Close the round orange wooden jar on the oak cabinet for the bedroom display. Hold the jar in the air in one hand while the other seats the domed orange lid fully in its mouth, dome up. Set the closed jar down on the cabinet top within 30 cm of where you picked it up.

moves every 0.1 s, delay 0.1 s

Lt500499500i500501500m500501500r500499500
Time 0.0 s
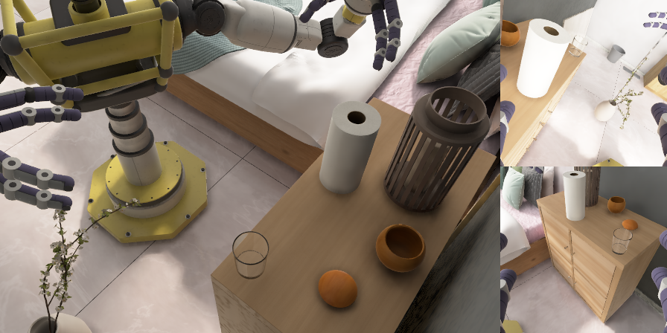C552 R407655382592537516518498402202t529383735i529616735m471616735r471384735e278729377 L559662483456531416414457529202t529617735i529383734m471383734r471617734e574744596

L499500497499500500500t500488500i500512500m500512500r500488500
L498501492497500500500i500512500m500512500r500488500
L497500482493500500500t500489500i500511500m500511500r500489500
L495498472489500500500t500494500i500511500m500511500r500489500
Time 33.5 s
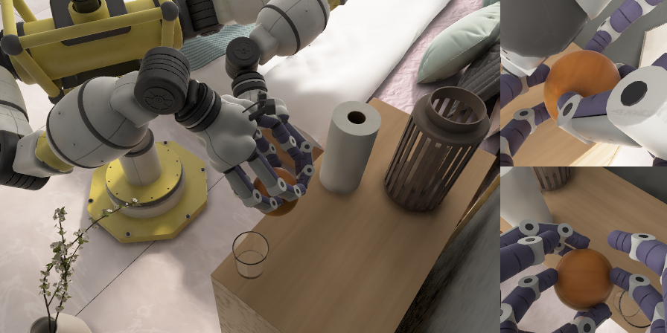C552 R514681383564576499498500400064t529455735i529545735m471550735r471450735e365686397 L509697385522538410403500476088t530557734i529443734m471445734r471555734e571646545

hold
hold
R500505499t500492500i500508500m500456485r500544485
R500500499m500457485
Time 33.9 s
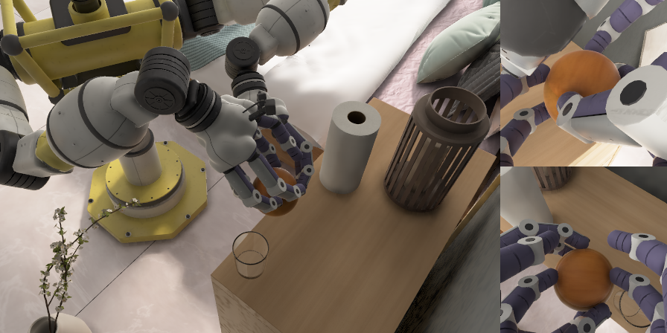C552 R514681383564577499498500400065t529455735i529545735m471550735r471450735e365685397 L509697385522538410403500476088t530557734i529443734m471445734r471555734e571646545

R500497499r500543485e503502502
R500495499m500458486r500542486e503499502
Rm500459486r500541486 L501499500500500500500
Rr500541486
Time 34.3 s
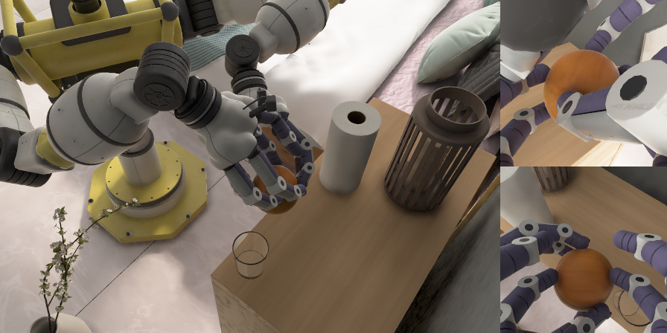C552 R514678383564577499498500400080t529447735i529552735m471550734r471450734e366684398 L509695385522537410403500476088t530557734i529443734m471445734r471555734e571646545

Rm500460487r500540487 L500501501
Rm500461487
Rt500495500i500505500m500466489r500535489
Ri500506500m500468489r500533489
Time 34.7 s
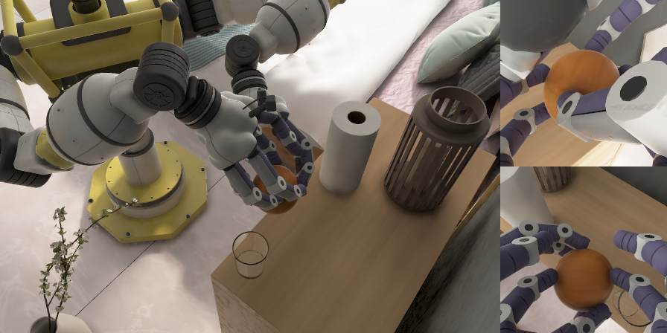C552 R514679383564577499498500400080t529447735i529553735m471550734r471450734e366684398 L509695385522537410403500476088t530557734i529443734m471445734r471555734e571646545

R500501499i500505500r500532489
Rt500489500i500511500m500480493r500521493
Ri500510500m500483495r500519494
R499500500m500487496r500516496
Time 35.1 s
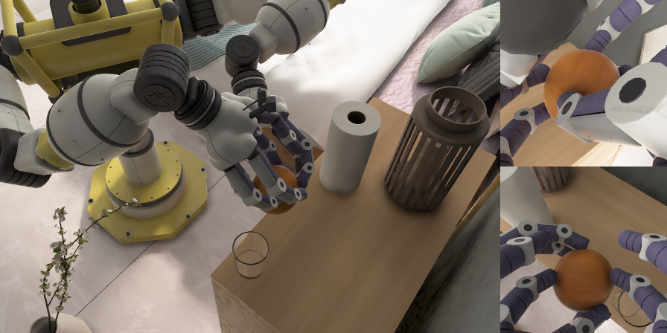C552 R514679383564577499498500400103t529435735i529564735m471550732r471449733e366685397 L509695385522537410403500476088t530557734i529443734m471445734r471555734e571646545

R499500500m500490498r500513497
Rm500493498r500510498
Rm500496499r500507499
Rm500499500r500504499
Rm500502501r500501500
Rm500505501r500498501
Rm500507501r500495501
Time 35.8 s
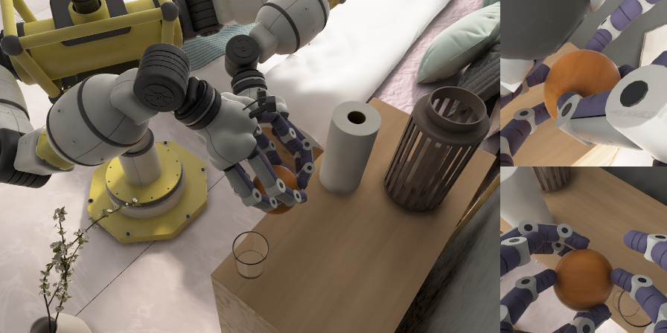C552 R514679383564576499498500400108t529433735i529567735m471553733r471448733e366685397 L509695385522537410403500476088t530557734i529443734m471445734r471555734e571646545

Rm500511501r500493501
Rm500511501r500492501
Rr500490501
Rm500505501r500492501
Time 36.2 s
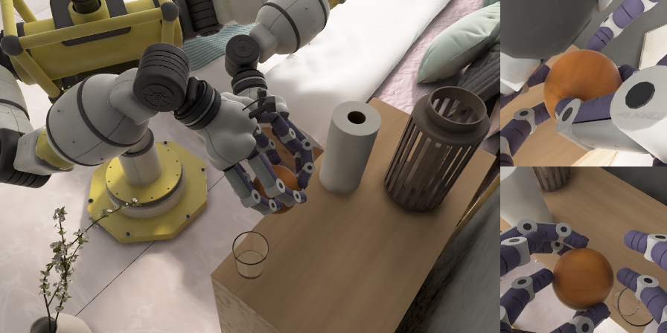C552 R514679382564577499498500400108t529433735i529567735m471564734r471440734e366685397 L509695385522537410403500476088t530556734i529443734m471445734r471555734e571646545

Rm500502500
R500499500r500497500
R500495499
R501489496
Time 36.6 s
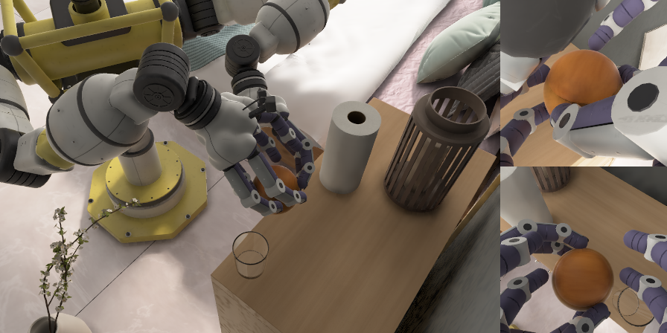C552 R514679382564577499498500400108t529433735i529567735m471567735r471433735e366684397 L509695385522537410403500476088t530556734i529443734m471445734r471555734e571646545

R500481489 L500499500
R500476482 L501500500
R499474473 L504502498500499500500
R496475467 L509504495500498500500
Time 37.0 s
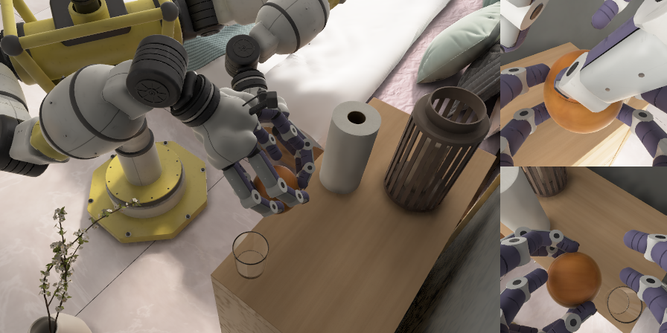C552 R514671377564577500499501400109t529433735i529567735m471567734r471433735e368677400 L510695385522537410403500476088t530556734i529443734m471445734r471555734e571646545

R482480467499503497500 L517507490500496500500
R467485472498506495500e468516472 L524507486500494500500e498500490
R455492478498508494500e456532462 L531507481500491500500e496498485
R450496486499506494500e452534463 L538506479500488500500e494497479
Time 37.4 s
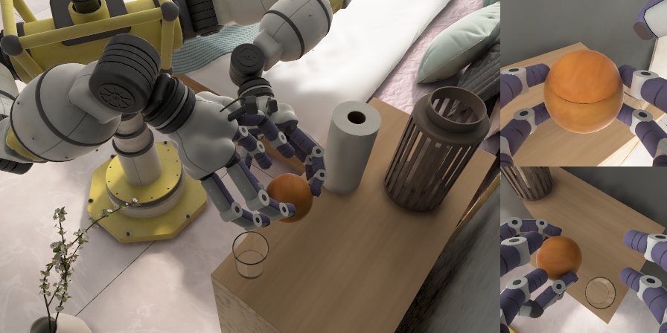C552 R504662364567574495493499400109t529433735i529567735m471567734r471433735e363672398 L518698380529538412405500469088t530556734i529443734m471445734r471555734e571647542

R448498491500505495500e453532468 L541506477500486500500e491496473
R448499492501504496500e456527474 L541505476500484499500e488494467
R446500493501503497500e457524478 L541507476500483499500e486495463
R447501494501503498500e458522482 L540509476500483499500e484496460
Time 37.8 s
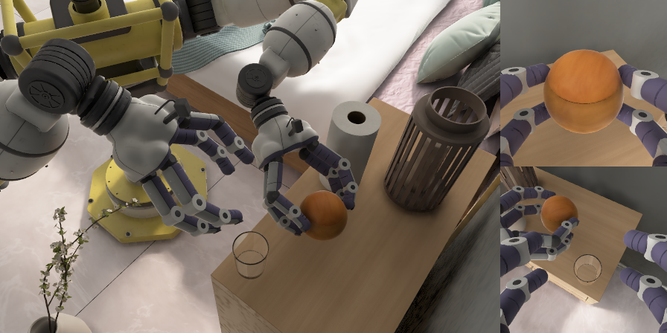C552 R482661360572568487484498401109t529433735i529567735m471567734r471433735e342686384 L537701370546538420413500450088t530556734i529443734m471445734r471555734e568646532

R448501495502503498500e460519485 L538516478500482499500e483500457
R448500495502502498500e461517487 L535523479499482499500e482504454
R454501493501501499500e467515491 L525530484499485499500
R463500495501501500500e474509494 L518533489500488499500
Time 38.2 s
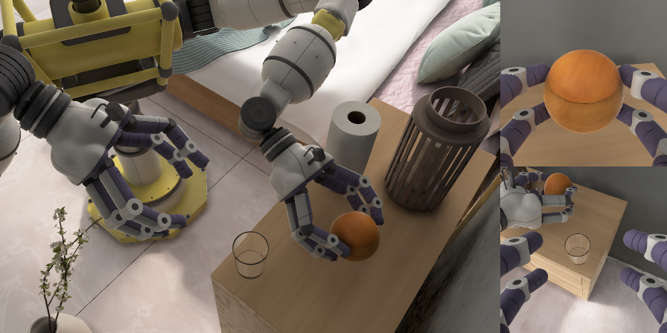C552 R460660357575564483478499402109t529433735i529567735m471567734r471433735e323695377 L554709361564538433428499431088t530556734i529443734m471445734r471555734e561646516

R474500497501501501500 L509529494500492499500
R484501497501500501500 L504524497500495499500
R493501499 L501516499500497499500
L500511500
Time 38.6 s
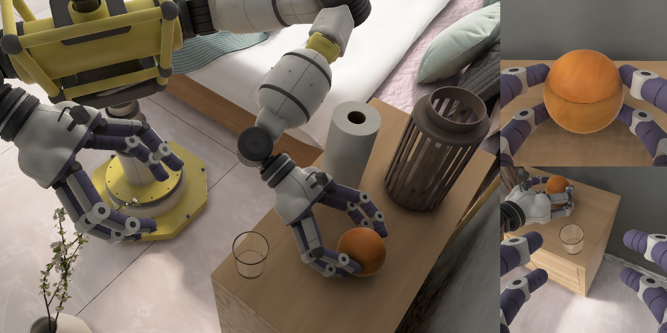C552 R450660356575564482477500403109t529433735i529567735m471567734r471433735e314699375 L558721359571538441436500423088t530556734i529443734m471445734r471555734e557651504

hold
Lt500481497i500528495m500526495r500473495
Lt500494499i500510499m500509499r500491499
L500502500t500501500i500499500m500499500r500501500
R500500500 Lt500503500i500497500m500497500r500503500
Lt500505500i500495500m500495500r500504500
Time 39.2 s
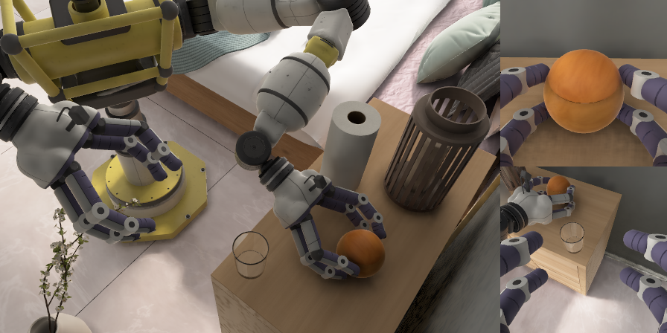C552 R450660356575564483478500403109t529433735i529567735m471567734r471433735e314699375 L558722359572537441437500423090t530558734i529442734m471444734r471557735e557652502

Lt499517500i500483500m500482500r500518500
Lt499519500i500480500m500481500r500518500
Lt500511500i500487500m500487500
Lt500502500i500497500r500508499
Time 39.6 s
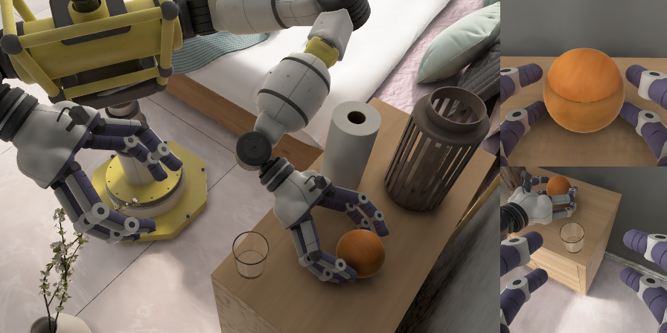C552 R450660356575564483478500403109t529433735i529567735m471567734r471433735e314698375 L558723359572537441437500423120t529573734i529428735m471430734r471570735e557652502

L499499501t500501500i500499500m500497500r500504500
L497496502t500501500i500499500r500502500
L494492504i500499500
L489485508501499501500r500499500
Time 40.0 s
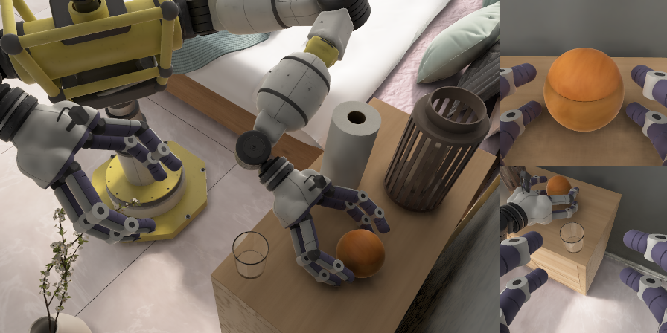C552 R450660356575564483478500403109t529433735i529567735m471567734r471433735e314698375 L557722359572537441436500423129t529577734i529423734m471423734r471578734e557651503

L484478511502499502500
L479470513502500503500e494480508
L476464514502500503500
L474463516503499504500
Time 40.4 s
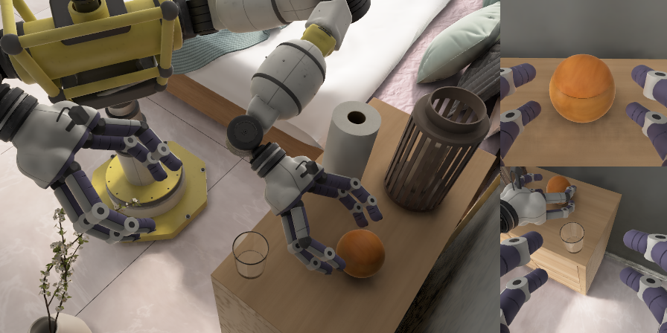C552 R450660356575564483478500403109t529433735i529567735m471567734r471433735e314699375 L551713364571540442436500423129t530577734i529423734m471423734r471577734e556646506

L472465517504499504500
L471465519504499504500
L472467521503499503500e490478509
L477474520502499503500e492481509
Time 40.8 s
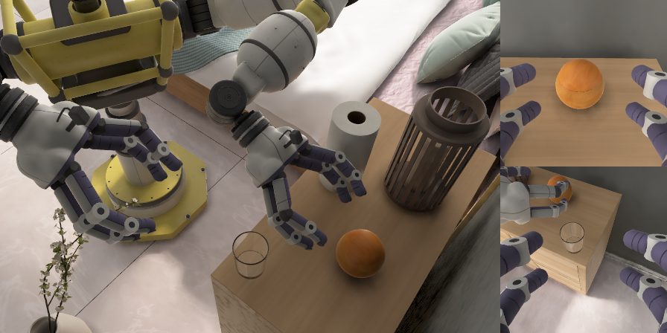C552 R450660356575564483478500403109t529433735i529567735m471567734r471433735e314699375 L537696373568547444436500423129t530577734i529423734m471423734r471577734e552635511

L483479519502499502500e495485509
L490484515
L494491510501499501500
L499497504
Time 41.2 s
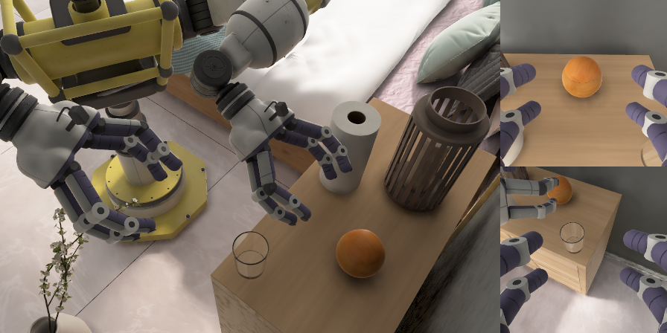C552 R450660356575564483478500402109t529433735i529567735m471567734r471433735e314699375 L531688380567549445436500423129t530577734i529423734m471423734r471577734e551631514

L500499501
hold
hold
hold
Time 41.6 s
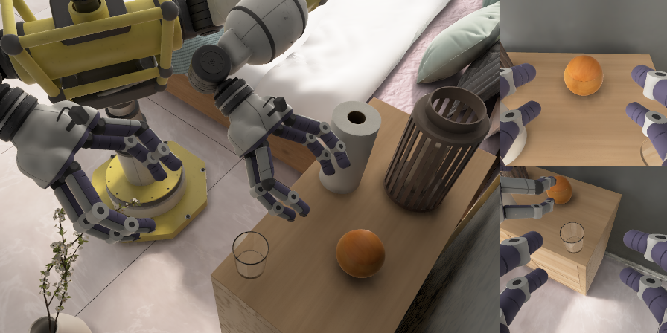C552 R450660356575564483478500403109t529433735i529567735m471567734r471433735e314698375 L530687381567550445437500422129t530577734i529423734m471423734r471577734e551631515

hold
hold
hold
hold
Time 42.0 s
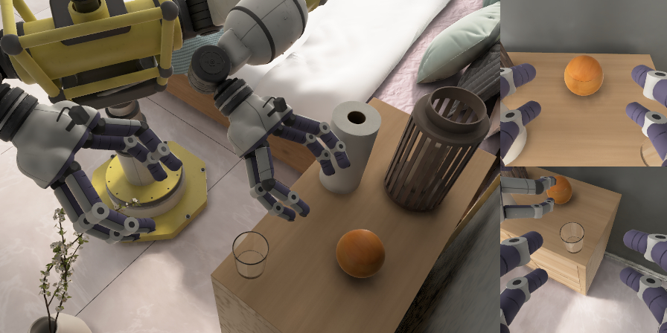C552 R450660356575564483478500403109t529433735i529567735m471567734r471433735e314698375 L530688381567550445437500422129t530577734i529423734m471423734r471577734e551631514

hold
hold
hold
hold
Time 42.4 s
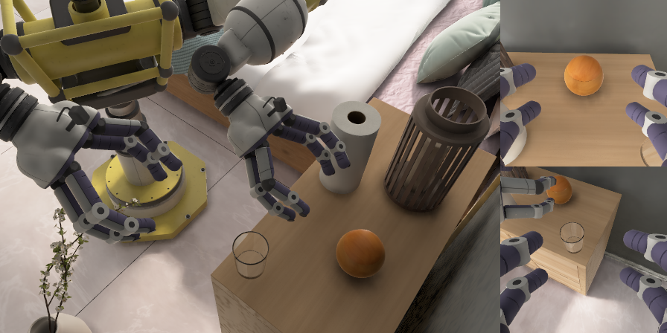C552 R450660356575564483478500403109t529433735i529567735m471567734r471433735e314698375 L530688381567550445437500422129t530577734i529423734m471423734r471577734e551631514

done
